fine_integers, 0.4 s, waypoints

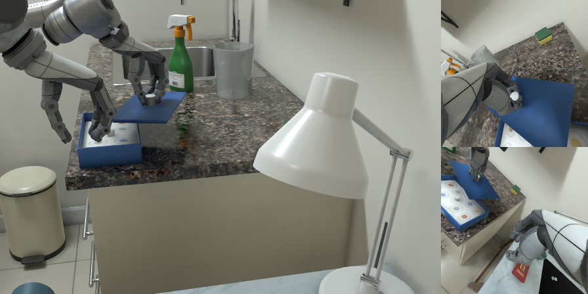R 556 -299 135, 0 1 -100, 93 38 0, 29, tips 15 28 134, 25 73 136, 7 73 135, -11 73 131. L 648 -5 99, 1 0 -100, -79 -62 -1, 15, tips 16 -35 134, 25 -66 135, 6 -66 135, -11 -61 131. Base. Camera 742 -1054 432, 6 91 -40, 100 -6 0
55597,-29851,13530,-17523,-26039,-87,2868,1490,2819,13389,2471,7308,13564,681,7306,13527,-1116,7331,13139,64759,-549,9929,-28212,13761,-229,1465,1607,-3532,13392,2464,-6601,13513,619,-6634,13544,-1107,-6129,13141,0,0,0

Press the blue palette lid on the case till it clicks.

55580,-29838,13537,-17392,-26154,-23,2907,1507,2823,13391,2468,7303,13566,678,7387,13472,-1114,7334,13136,57487,-3966,9514,-30080,8809,31,15,1600,-4599,13105,2367,-5921,13263,618,-6256,13339,-1108,-6128,13144,40,73,4
